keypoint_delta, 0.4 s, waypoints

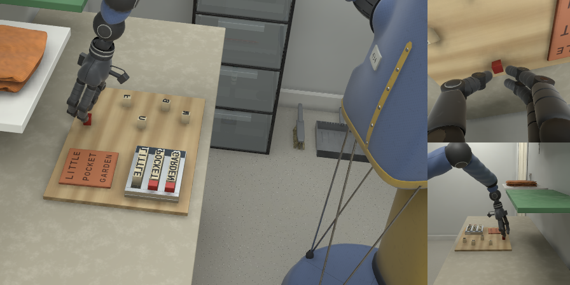R -245 1091 1536, -25 97 2, -34 -7 -94, 25, tips 0 -24 177, 15 23 178, -15 22 178. Base. Camera 1148, 5 61 79, 100 -9 0

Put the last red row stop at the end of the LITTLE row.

R500510501501499503498499495t500500500i500500500m500500500 B500500500
